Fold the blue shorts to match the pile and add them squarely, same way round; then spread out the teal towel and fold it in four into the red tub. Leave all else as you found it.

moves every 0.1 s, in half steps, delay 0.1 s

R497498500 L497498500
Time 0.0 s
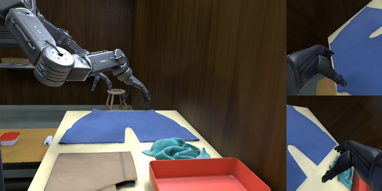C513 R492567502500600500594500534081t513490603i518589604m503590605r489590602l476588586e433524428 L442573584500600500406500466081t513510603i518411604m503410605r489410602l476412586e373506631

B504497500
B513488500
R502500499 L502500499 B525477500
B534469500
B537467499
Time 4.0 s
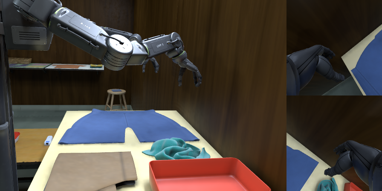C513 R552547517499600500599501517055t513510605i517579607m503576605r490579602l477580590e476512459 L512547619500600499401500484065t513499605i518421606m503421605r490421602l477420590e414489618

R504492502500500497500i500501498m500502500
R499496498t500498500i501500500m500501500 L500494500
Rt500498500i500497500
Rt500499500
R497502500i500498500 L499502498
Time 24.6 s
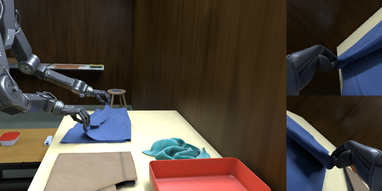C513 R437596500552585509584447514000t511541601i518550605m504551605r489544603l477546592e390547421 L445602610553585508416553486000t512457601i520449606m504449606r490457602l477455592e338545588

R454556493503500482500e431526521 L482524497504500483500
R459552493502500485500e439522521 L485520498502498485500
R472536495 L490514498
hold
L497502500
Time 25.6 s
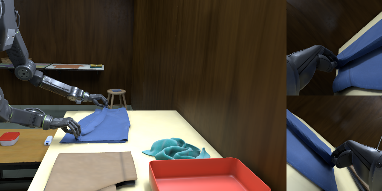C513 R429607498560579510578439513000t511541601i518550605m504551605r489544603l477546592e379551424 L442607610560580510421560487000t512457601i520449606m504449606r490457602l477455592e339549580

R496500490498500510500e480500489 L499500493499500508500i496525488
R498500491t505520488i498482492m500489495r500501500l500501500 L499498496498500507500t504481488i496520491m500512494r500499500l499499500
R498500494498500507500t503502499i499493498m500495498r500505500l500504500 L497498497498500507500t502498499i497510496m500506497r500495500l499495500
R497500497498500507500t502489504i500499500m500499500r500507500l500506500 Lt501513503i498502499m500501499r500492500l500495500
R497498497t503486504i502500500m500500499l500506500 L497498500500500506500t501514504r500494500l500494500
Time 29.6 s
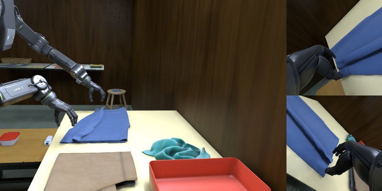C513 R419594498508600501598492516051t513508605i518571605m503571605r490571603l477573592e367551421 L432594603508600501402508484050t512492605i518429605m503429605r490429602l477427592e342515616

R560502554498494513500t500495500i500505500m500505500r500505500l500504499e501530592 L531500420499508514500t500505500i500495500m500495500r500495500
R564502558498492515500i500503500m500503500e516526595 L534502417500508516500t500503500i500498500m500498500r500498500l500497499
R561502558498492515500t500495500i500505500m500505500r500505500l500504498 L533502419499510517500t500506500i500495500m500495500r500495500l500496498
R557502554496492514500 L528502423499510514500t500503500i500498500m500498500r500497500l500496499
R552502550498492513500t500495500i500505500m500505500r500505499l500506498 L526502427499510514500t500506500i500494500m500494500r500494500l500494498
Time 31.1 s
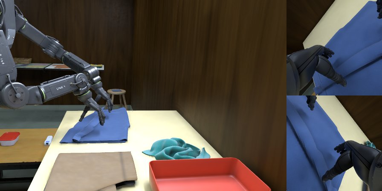C513 R441599520480598494593521529081t513490603i518588605m503588605r489589602l477584588e385554453 L444599573479598500402479501081t513509604i518412604m503412606r489411602l477413586e368520603

R492532499 L492532499
R489536499 L489536499e504512489
R487536498 L487536498
R487530498 L487530498
R486524496 L486522499
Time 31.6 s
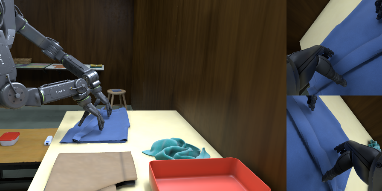C513 R440606521480598494593521529081t513490603i518588605m503588605r489589602l477585588e384554454 L442605573479598500402479501081t513510604i518412604m503412606r489411602l477413586e368523601

R485514498 L483514499
R479508497 L477506498
R475502498 L473502500
R470500499 L470498499
R467498499 L466498498
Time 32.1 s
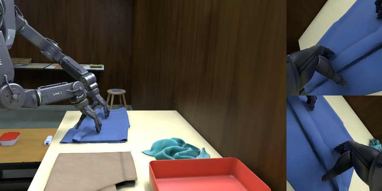C513 R436608521480598494593521529081t513490603i518588605m503589605r489589602l477585588e381555453 L438607573479598500402479501081t513510604i518412604m503412605r489411602l477413586e365523602

R463498500 L462498499
R459498499 L459498499
R459498499 L457498500
R456500498 L456498498
R459500499 L455500500
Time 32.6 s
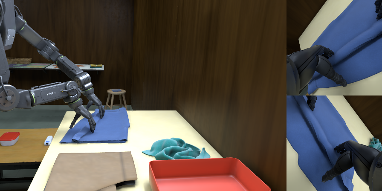C513 R429607521480598494593521529081t513490603i518588605m503589605r489589602l477585588e376556451 L431607573479598500402479501081t513510604i518411604m503412605r489411602l477413586e359523605

R457500500 L456500498
R459498499e482500489 L457498500
R459498499 L459498499
R459498499 L457498500
R456498498 L456498498
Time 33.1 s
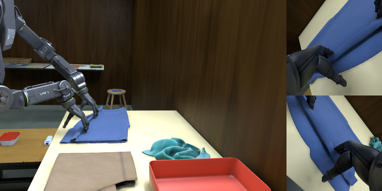C513 R421607521480598494593521529081t513490603i518588605m503589605r489589602l477585588e372556449 L422607573479598500402479501081t513510604i518411604m503412605r489411602l477413586e353523608

R456498498 L453496498
R456498498 L455496497
R459496499 L459496499
R466496500 L466496498e482490513
R473494500 L473494500
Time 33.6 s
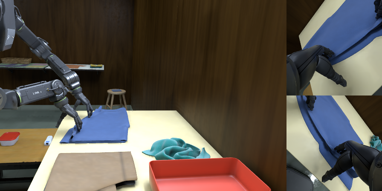C513 R413607521480598494593521529081t513490603i518588604m503589605r489589602l477585588e366556448 L414607573479598500402479501081t513510604i518411604m503412605r489411602l477413586e347522611

R480490499 L482488497
R487484498 L487482498
R492474497 L492472497
R494464500 L493464498
R497454500e463496522 L496454498
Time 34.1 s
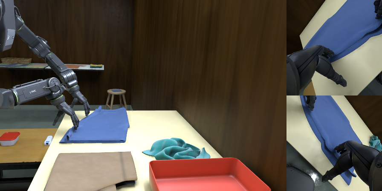C513 R410603521480598494593521529081t513490603i518588605m503589605r489589602l477585588e365556447 L412603573479598500402479501081t513510604i518411604m503412605r489411602l477413586e345519613

R497450500e436492539 L497450500
R497462497e438492538 L499460498
Re460494524
hold
hold
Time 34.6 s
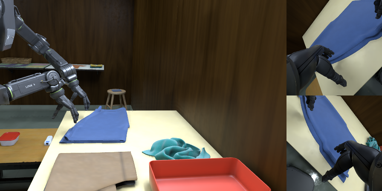C513 R410597521480598494593521529081t513490603i518588605m503589605r489589602l477585588e356555453 L411596573479598500402479501081t513510604i518411604m503412605r489411602l477413586e344516615

hold
hold
B503502497
B512509489
B526517478
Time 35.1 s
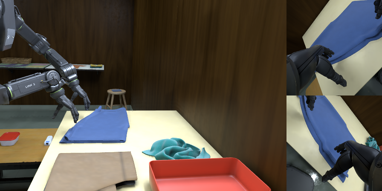C513 R411596521480598494594521528081t513490603i518588605m503589605r489589602l477585588e357555454 L413596573479598501402479502081t513510604i518411604m503412605r489411602l477413586e346516617

B538525468
B546530462
B549532459
B547530460
B540526466
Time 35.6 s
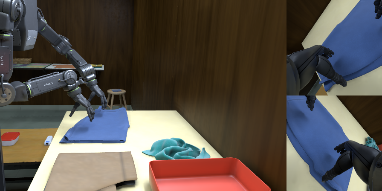C513 R431597533479598496596521515081t513490603i518588605m503589605r489589602l477585588e368555472 L440597584479598503403479515081t513510604i518411604m503412605r489411602l477413586e379516634

B529519475
B515510487
hold
hold
hold
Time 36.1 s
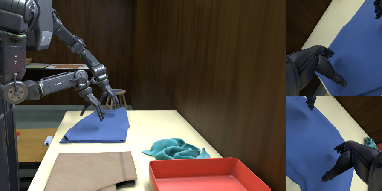C513 R438597535479598498597521511081t513490603i518588605m503589605r489589602l477585588e372555478 L449596585480598504404479519081t513510604i518411604m503412605r489411602l477413586e391516640

hold
hold
hold
hold
hold
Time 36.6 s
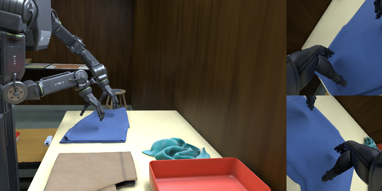C513 R438597535479598497597521511081t513490603i518588605m503589605r489589602l477585588e372555478 L450597586479598504404479519081t513510604i518411604m503412605r489411602l477413586e391516640

hold
hold
hold
R494494484502486499500t500502501i500499501m500498500r500498500l500502499 L506490482499510498500t500498501i500502501m500501500r500501500l500501501
R485490468503474495500t500504501i500497501m500497500r500497500l500501500 L512480465499518496500t500497501i500504501m500502500r500502500l500502501
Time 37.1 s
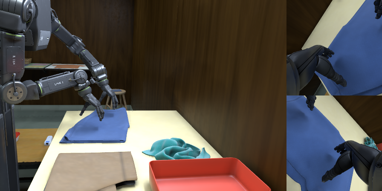C513 R438597535479598497597521512081t513490603i518588605m503588605r489589602l477585587e372555478 L450596586479598504404479520081t513509604i518412604m503412605r489411602l477413586e391516640

R479486455505462493500t500507502i500498501m500499500r500497500 L519472449498526494500t500494502m501500500r500503500
R478486450505458493500t500514502i500495501m500498500r500496500l500498501 L521468442498530494500t500485503i500507502m500502500r500504500l500502501
R481484450505456493500t500502500i500497500m500497500 L523470441498532494500t500497500i500502500m500504500
R481486453505456493500t500508501i500495501m500495500r500496500l500497502 L523474441498532494500t500492501i500505501m500503500r500504500l500503502
R481486453505458493500t500495499i500505499m500498500r500498500l500501500 L523476441498530494500t500505498i500498499m500501500r500501500l500498499
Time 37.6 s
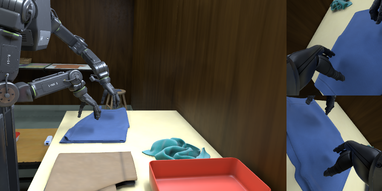C513 R435594526485599495591516539069t513500605i518579607m503584605r489583602l477584588e371554461 L454591575484599506409483539070t513500606i518419606m503416605r490416602l477416588e396516637

R480488456505458493500t500500499i500504498m500496500r500496500l500498501 L521478439498530494500t500501499i500502499m500505500r500504500l500501501
R482488455505458493500i500504498l500497501 L521480439498530494500l500503501
R482490458505456493500t500501499i500499499m500495500r500496500l500497501 L521482436495532494500t500498500i500503500r500504500l500504502
R483492459505456493500t500503500i500501499m500498500r500498500l500497501 L523484435495532494500t500497500m500501500r500503500l500504502
R483494462505456493500t500516501i500498500m500495500r500498500l500498501 L521488436495532494500t500485501i500507501m500503500r500504500l500504502e545496469
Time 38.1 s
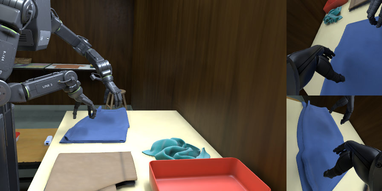C513 R431592517492600495576510564065t513500605i517578607m503579605r489578602l477580589e374550444 L459588563489599507419487557066t513500605i518421606m503420605r490421602l477419590e404517632

R484496463505456493500t500503500i500505498m500497500r500498500l500497501 L523490435498530494500t500497500i500503500m500504500l500503501
R484496463505458493500t500501500i500500498m500496500r500496500l500497502 L522494433498530494500t500490500i500505500r500503500l500503501
R485498465505458496500i500500498r500497500 L522496433498530494500t500504499i500498499
R484498466505458496500t500499499m500497500r500497500l500497501 L522498433497532497500i500499500r500503500l500501500
R485498468506458498500t500502500i500502500m500499500l500498501 L522500433497532497500t500493499i500505500m500505500
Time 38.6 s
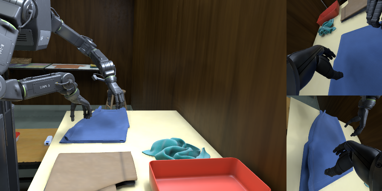C513 R429591511497600496555505584057t513505605i517575606m503574605r490575602l477576591e380542429 L464587550494600507433491573057t513493605i518424605m503424605r490425602l477426592e413517625

R487500469504460499500t500514499i500500501m500495499r500498500l500498501 L522502431497532500500t500499500i500502500m500502500l499500500
R488500471506460500500t500501500i500500499m500498500r500498500l500498500 L523502429496532498500i500503500m500504500r500502500l499499499
R488500471506460500500t500501500i500495499m500497500r500497500l500497500 L522504428497532497500t500496500i500501500r500503500l499500499
R488500471506460500500i500494499 L524504427497532497500t500489499i500505500m500504500l500499499
R489500472504460499500t500510499i500501500m500497500 L524506427499530498500t500499500i500503500r500503500l500500499
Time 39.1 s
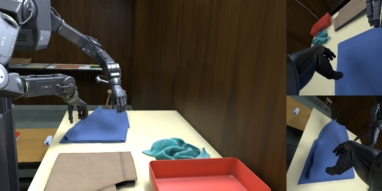C513 R427591505499600499529501596050t513509605i517573606m503570605r490571602l477572592e388533418 L469588537496600506450493586045t513487605i518429606m503429605r490429602l478430593e422517613

R489502475504460499500t501523496i500495501m500494499r500499500l500499500 L524508427497530500500t500497500i500502500m500503500l499499499
R487502476504460499500t500501500i500496500m500497500r500497500l500497500 L524510427496532498500t500505500i500502500m500503500r500502500l499496499e538500422
R489502478506460500500i500498499 L522514425496532498500r500502500l499499499
R490502479506458500500t499489502i500499499m500500501r500496500l500497500 L524514424497532497500t500501500i500502500m500503500r500503500l499495498
R491504481506458500500t500498500i500499499 L524516424497532497500t500496500m500501500l500502499
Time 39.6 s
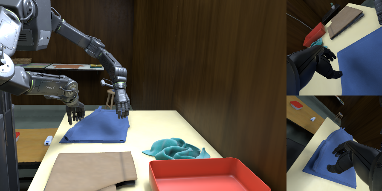C513 R425592500499600502502498600042t513514605i517570605m503567605r490568602l477569592e396525413 L474590522497600505470494595042t513488604i518433606m503433606r490432602l478432593e429517598

R493504482504460499500t500499500i500496500m500499500 L524518427497530497500t500490499i500503499m500502499l499501498
R492502488504472499500 L515514447499522498500t499500500i500501500m500501500l500502499
L508508469t500503500l499499498
hold
hold
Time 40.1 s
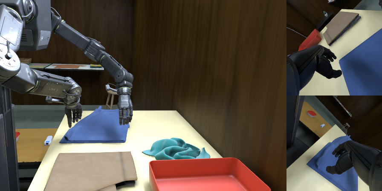C513 R424593498499600505484495599040t513513605i517566605m503566605r490566602l477568592e400523412 L478593512498600505484495599039t512486604i518434606m503435605r490434602l477433592e431520584

hold
hold
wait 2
R498500504 L495498504
hold
hold
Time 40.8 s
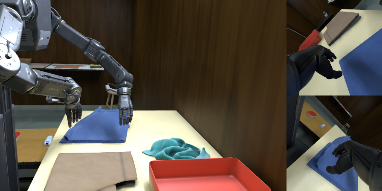C513 R424593498499600505484495599040t513513605i517566605m503566605r490566602l477568592e400523412 L477593512499600505484495599040t513487604i518434606m503435605r490434602l477432592e431520585

R497498503
hold
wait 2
R498520504 L498520489
R501542507 L499540477
R502556509 L498556467
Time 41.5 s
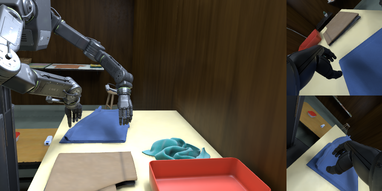C513 R424594498499600504484495599040t513513605i517566605m503566605r490566602l477568592e400524413 L477594511499600505484495599040t513487604i518434606m503435605r490434602l477432592e430521582

R504558507499500498500 L500556466
R502552506 L499552472
R501546507 L499546480
R498540504497500500500 L498538491
R498534504 L497532497
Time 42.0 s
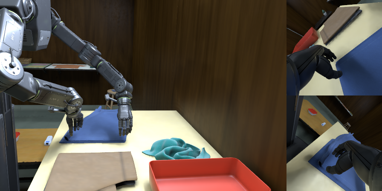C513 R425605499499600504484496599040t513513605i517566605m503566605r490566602l477568592e400530417 L478605505498600504484495599040t513487604i518434606m503435605r490434602l477432592e427526568

R498528501 L497528500
R498524501 L497524500
R498520501 L497520500
R498516501 L496516501
hold
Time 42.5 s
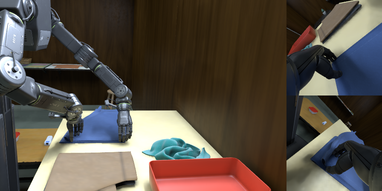C513 R425610499499600503484497599040t513513605i517566605m503566605r490566602l477568592e399532420 L478610505499600504484495599040t513487604i518434606m503435605r490434602l477432592e424526560

Lm500499500
hold
Lt500499500
hold
Ri501500500 Lm500498500
Rt500504500i500498500m500499500r500495500l500495500 L497504505t501496500i500502500m500501500r500505500l500505500
R497504503t501517497i500491499m500496499r500494500l500494500 Lt501487498i500507499m500503500r500507500l500507500
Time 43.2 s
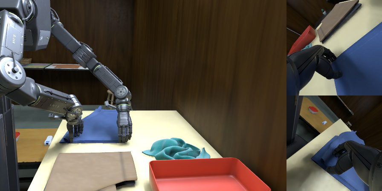C513 R425611500499600503484497599040t513513604i518566605m503566605r490566602l477567592e400532420 L478611505499600504484496599040t512487604i517435605m503435605r490434602l477433592e424526559

R497504505t502530491i499484497m500492498 L497504508t502475494i500513498m500507499
Rt504540483i499477494m500488497r500496500l500496500 L496504511t504463486i500521494m500511497r500504500l500504500
R497502505i500480494m500488498r500495500l500495500 L496504511t504465484i500521494m500512497r500504500l500504500
R497502505t502512495i500487496m500491499r500493500l500493500 L496502511t502481491i499515495r500506500l500506500
R495500507t501501502i500490498r500493500l500493500 L495498510t500495499i499509498m500505500r500507500l500506500
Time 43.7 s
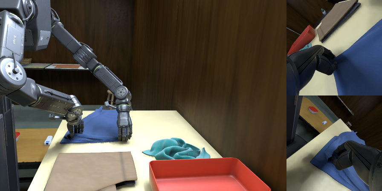C513 R425611500499600503484497599000t514544595i518553603m503553603r490557602l476558592e400532420 L478611506499600504484496599000t515459597i518447603m503446603r490443602l476442592e424527561

R495502507t500496504i500493499m500498501r500494500l500494500 L496500511t500500502i499507499m500503501r500506500l500506500
R495502507t499494504i500494499r500495500l500495500 L496500511t500501502r500505500l500505500
R495502507t499492504i500496499m500500501r500496500 L496500511t500504503i500505499
R495502507t499493504m500500501r500497500l501497500 L495502512i500506499m500503500r500503500l501503500
R497502505t500495503i500499500r500498500 L496502514t499504502i500505499m500502500
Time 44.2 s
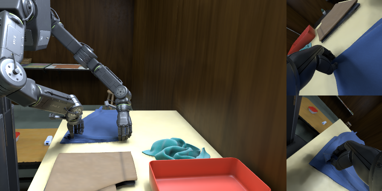C513 R425611501499600503484496599002t513536601i518550604m503550603r490550602l476551592e399533421 L477611507499600504484496599002t514463601i517449604m503448604r490450603l477449592e425527564

R497502505t501504499i500496499m500499500r500498500 Lt500495498i500508498m500504499r500502500l500502500
R497502505t502512495i499492498m500497500l500499500 L496502511t501489496i500510497m500505499r500502500
R495502507t503521489i499487495m500495498r500498500l500499500 L496502511t502480489i500515494m501507497l500501500
R495502507t503522488i499487495m500495498l500498500 L496502511t503476486i499518493m501509497l500501500
R497502508t505527483i500484493m501493497r500498500 L495502512t504474483i499520491m501510496r500502499l500502500
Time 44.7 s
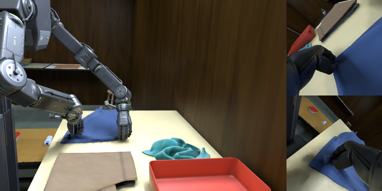C513 R424611502499600503484497599000t513536601i517548603m503547603r490547602l477549592e400534421 L477611508499600504484496599000t514462601i518450604m504450604r490452603l477451592e425528566

R497502508t505528482i500482492l500498500 L496502514t504474483
R497502508t506529481m501493497 L498502513t505473483i502522491m500510496r500503500l500502500
Rm500492497r500499500 L498502513r500502500
R497502505i501481492r500498500l500499500 Lt504473482i501523490m500511495r500502500l500502500
Rt506530481i501480491l500498500 Lt504472481i501524489m501512495r500503500l500502500
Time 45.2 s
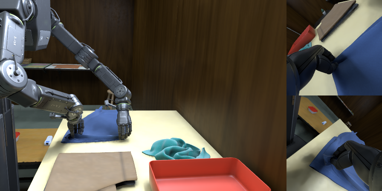C513 R424611503499600503484497599000t512537601i516548604m503546603r490545602l477547592e400534422 L477611510499600504484496599000t514462601i516450605m503451605r490455602l477454592e425528568

Rm501491497r500498500
Ri499480490m501491496l500498500 Lt504471481
Rt505530480 Ll500501500
Ri499479490r500499500
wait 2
R496500501494500500500t505528483i499481491m501492496 L497504505
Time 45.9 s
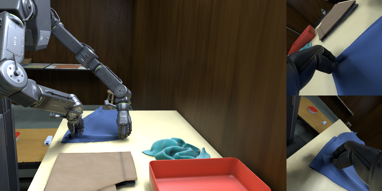C513 R424611503499600503484497599000t513537602i517547605m503546604r490543602l477544592e400534422 L477611510499600504484496599000t515462601i517450605m505452605r489456603l476456592e425528569

R496496501487500498500t502515493i500490496m501497499r500503500l500503500
R497492500482500497500t500497501i500500499m500503501r500507500l500506500
R499492498478500496500t500491502i500503500m500504501r500507500l500506500
R499492498476500497500t500487503i499506501m500508501r500508500l500508500
R499492498478500496500i500505501m500505501r500504500l500504500
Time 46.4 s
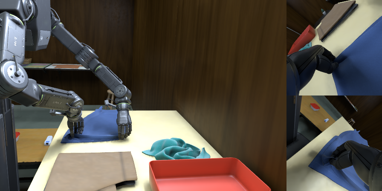C513 R424610502501600492484508598007t513530604i518550605m503550605r490550602l477551592e400535423 L477611510499600504484496599000t515462601i517450605m505452605r489456603l476456592e425528569

R499494498485500498500t500492501i500506501m500506501r500506500l500507500
R499496498490500498500t500498500i500502500m500502500r500502500l500503500
R499498496t500496500i500505500m500505500r500506500l500506500
Rt500499500i500501500m500501500r500502500l500502500
R497498497t500495500i500505500m500505500r500506500l500506500
